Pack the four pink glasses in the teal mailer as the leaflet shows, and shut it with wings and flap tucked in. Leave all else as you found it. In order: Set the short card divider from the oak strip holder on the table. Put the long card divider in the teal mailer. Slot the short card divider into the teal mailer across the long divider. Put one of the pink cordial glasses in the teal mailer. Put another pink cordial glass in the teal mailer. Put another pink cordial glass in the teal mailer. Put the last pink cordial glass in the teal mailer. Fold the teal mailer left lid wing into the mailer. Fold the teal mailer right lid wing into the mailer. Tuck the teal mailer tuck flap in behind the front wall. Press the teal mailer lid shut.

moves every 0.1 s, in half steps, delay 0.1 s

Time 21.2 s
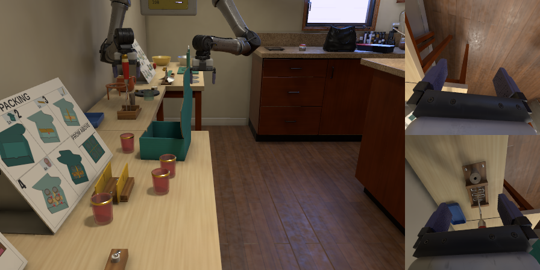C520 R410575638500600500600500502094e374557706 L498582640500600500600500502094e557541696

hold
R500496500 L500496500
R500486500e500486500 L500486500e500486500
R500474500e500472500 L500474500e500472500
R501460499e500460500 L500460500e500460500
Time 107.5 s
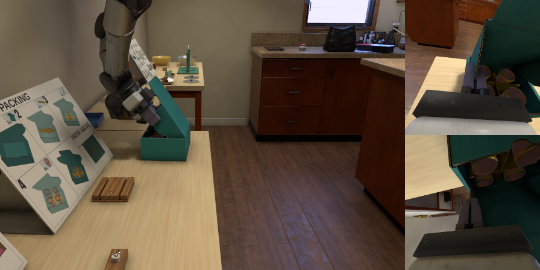C520 R463585499567575496506500600004e458487455 L467590538599514493493501400002e409518589

hold
hold
hold
hold
R492492500
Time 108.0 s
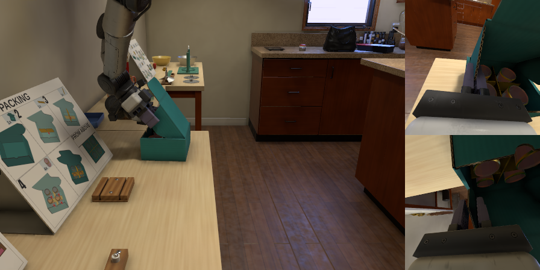C520 R462585499567574496505500600021e457488456 L467590538599513492492501400002e410518589

R483480497499498501500
R476466485496492504500
R476456468493480507500e531472457
R484452448486462514500e581474437
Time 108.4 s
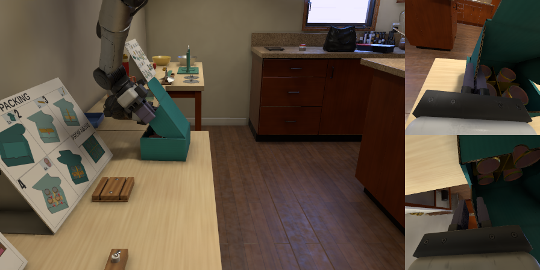C520 R459580497565576497502502600021e456485454 L467590538599513492492501400002e410518589

R499452435480446523540e622474426
R518446447474428530540e655474430 L501504499500500503500
R528438471471414536540e659466443
R537434500468406539540e649460458
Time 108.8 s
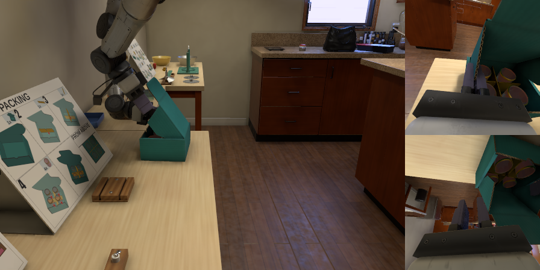C520 R459569486550586509459514590021e479479440 L466590537599512492492502400002e410518589

R537434522467404540540e630464476
R533444555469412537532e600490497
R526456579475424531500e564516515
R520468597479436527500e527542527
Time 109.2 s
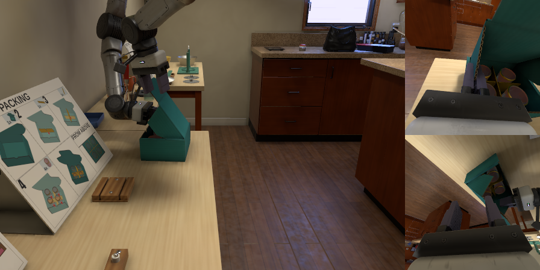C520 R466557492517598509411511544054e505473435 L466590537599512492492501400002e410518589

R517480600482446521500
R511500592487462516500
R507518576492476511500
R496534555496488507500
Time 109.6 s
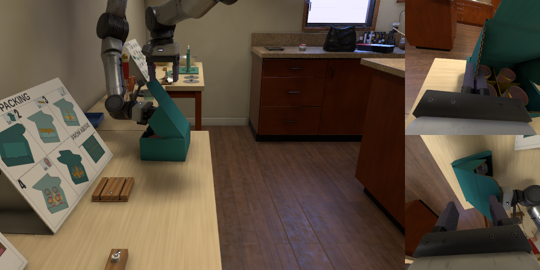C520 R469554511501600501401501510063e508484442 L466590537599512492491501400002e411518589

R486544537500496506500
R478548517502500507500
R475550509502500507500
R479552505
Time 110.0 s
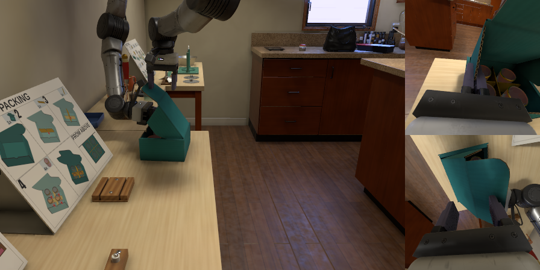C520 R465563518496600500400496507063e505493448 L466590537599512492491501400002e411518589

R484554504500500494500
R497554503498502487500
R507552501500502486500
R518546498501500496500
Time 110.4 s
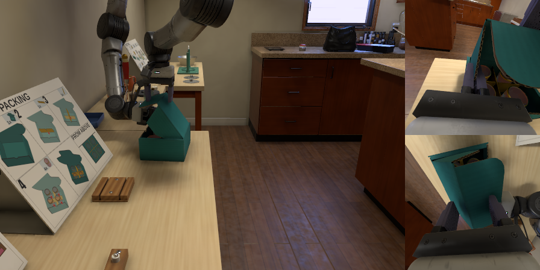C520 R463573518500600500400500507063e501496452 L466590537599512492491501400002e411518588

R525538497502500507500
R523526497500500511500
R514514497500500508500
R507506498500500506500
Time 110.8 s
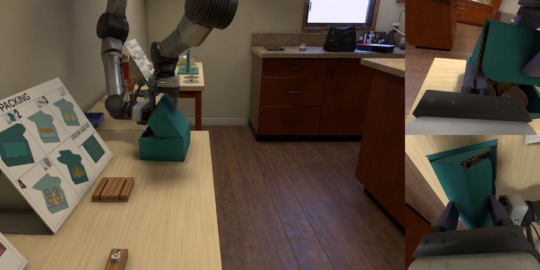C520 R467580518495600500400495507063e504498453 L466590537599513492491501400002e411518589

R504504499 L500502500
hold
hold
L500502500500500503511
hold
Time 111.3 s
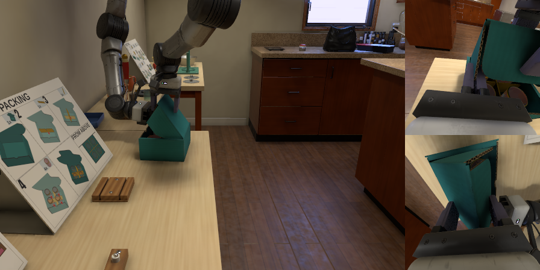C520 R467580518493600500400493507063e505498453 L466590537599513492491501400002e410518589

hold
hold
hold
L494502500
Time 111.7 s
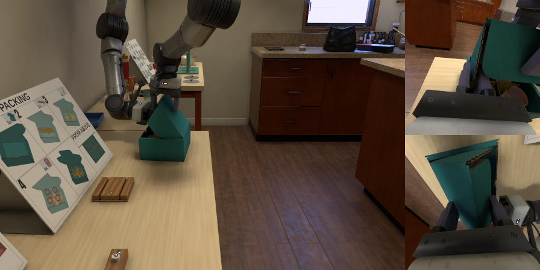C520 R467580518493600500400493507063e505498453 L466590537599514492491501400013e410518589

L484502502
L472504503
L463506509
L466508517
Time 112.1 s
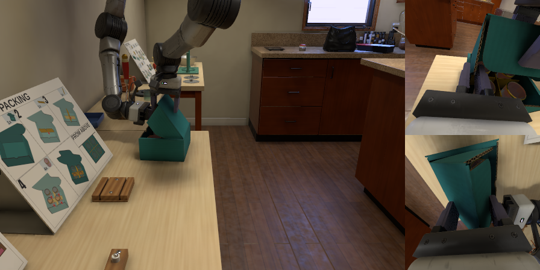C520 R467580518493600500400493507063e505498453 L462591538599514492491501400013e409518589

R499504499500500497500 L478508526
R494510500498500487500 L490508524
R489518500498500476500 L497508520
R482528502498500462500e442520522 L499508510
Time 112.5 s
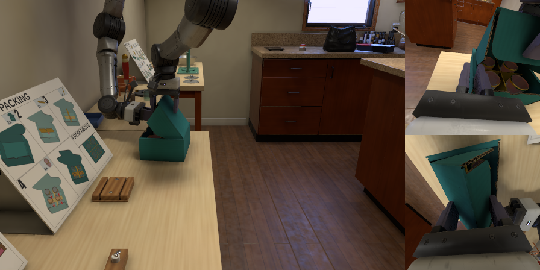C520 R467582518499600500400499507063e503498454 L458593542599514492491501400013e406518591

R479534502497500452500
R479536502495500451500
R479532502495500456500
R482524502498500467500
